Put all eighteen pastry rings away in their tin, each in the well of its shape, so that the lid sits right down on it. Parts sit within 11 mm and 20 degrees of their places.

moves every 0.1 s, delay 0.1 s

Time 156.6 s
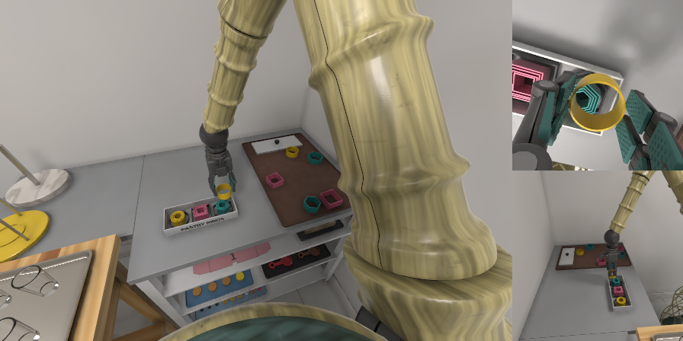C541 R463634381500600500594499533055e508477330 E476541

R453502477
R454503477
R455504477
R457505478e475508490
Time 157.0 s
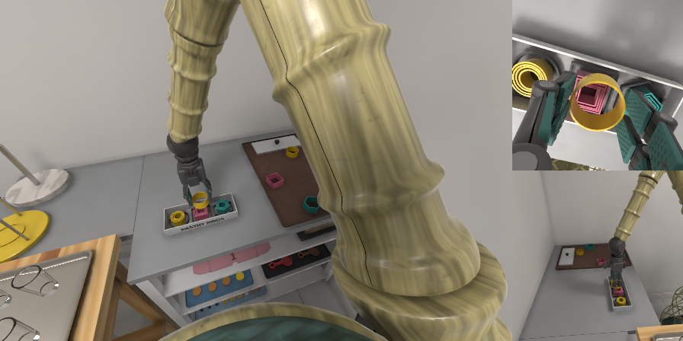C541 R445635371501600500595499533055e496479324 E476541

R461506480
R472507486
R484507491
R493504497
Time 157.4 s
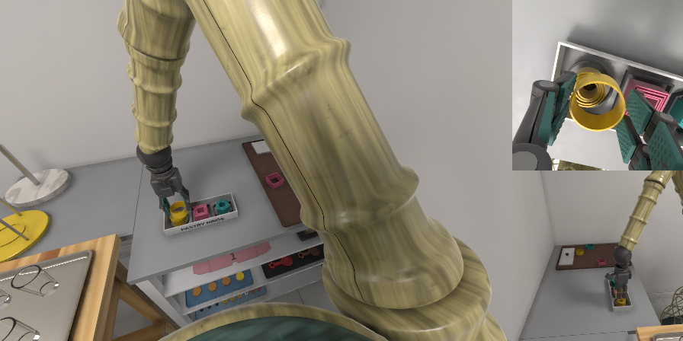C541 R428638363501600500595499533055e485483320 E476541

hold
hold
hold
hold
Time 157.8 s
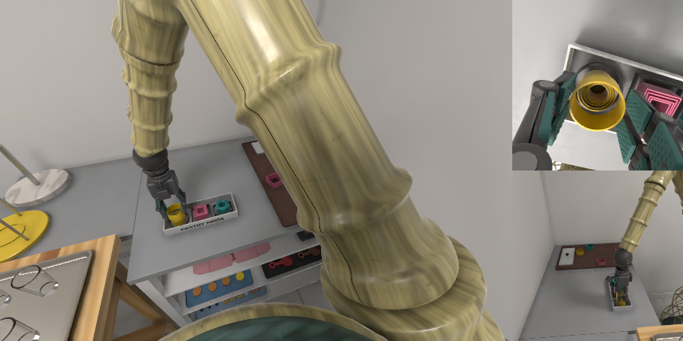C541 R426639362500600500595500533055e484484320 E476541

hold
R501500500
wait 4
R500501499
R500503499
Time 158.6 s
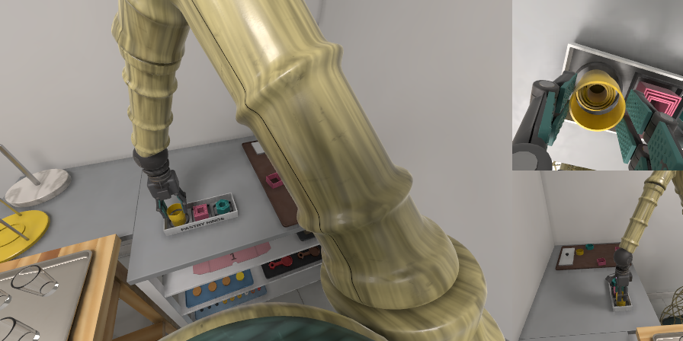C541 R427639362500600500595500533055e484484320 E476541

R499504499
R499504500
R500505500
R501505499
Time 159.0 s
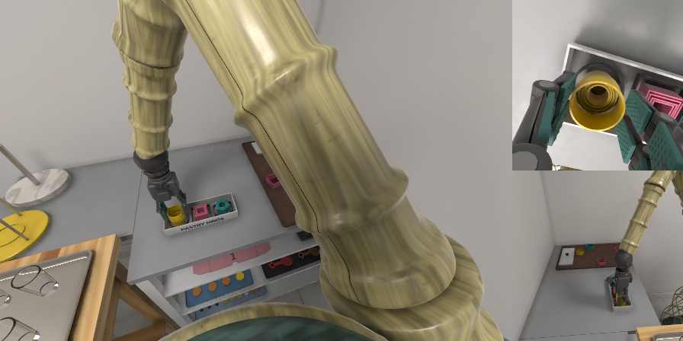C541 R426641362500600500595500533055e483485320 E476541

R501505499
R500504500
R499504500
R500504500
